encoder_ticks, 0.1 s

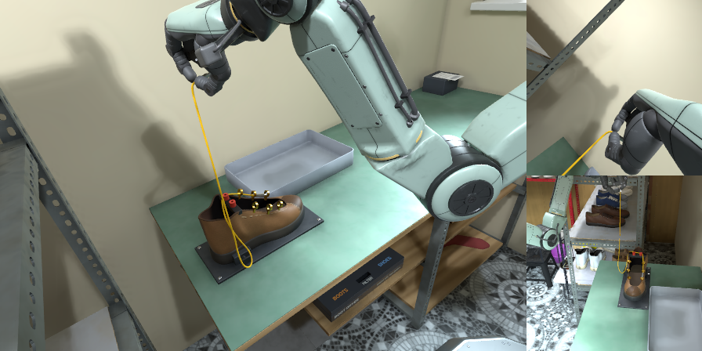R joints -36 47 103 -49 -93 15, 724 247 479, 46 -25 -85, 85 -16 51, 0, tips 22 45 129, 25 65 130, 8 53 78, -13 50 69. Torso joints 674. Base. Camera 352 628 622, 48 -68 -55, -85 -50 -13
1644,2580,3223,1491,992,2221,0,22,45,129,25,65,130,8,53,78,-13,50,69,674,0,0,2048

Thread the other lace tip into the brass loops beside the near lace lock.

1634,2598,3143,1432,976,2321,0,22,47,128,26,62,128,8,53,78,-13,50,70,674,0,0,2048
